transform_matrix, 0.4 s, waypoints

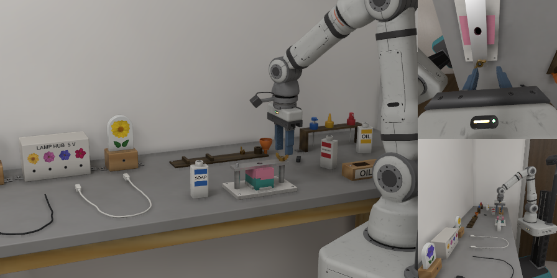R 444 -60 105, 2 -4 -100, 92 -39 3, 41. Base. Camera -552 1331 613, 65 -71 -27, -74 -68 -1
matrix: 0.387 0.922 0.018 0.444 0.922 -0.386 -0.040 -0.060 -0.030 0.032 -0.999 0.105; gripper: 0.041
base: 0.000 0.000 0.000

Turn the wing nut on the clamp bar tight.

matrix: 0.387 0.922 0.017 0.441 0.921 -0.386 -0.042 -0.056 -0.032 0.032 -0.999 0.105; gripper: 0.040
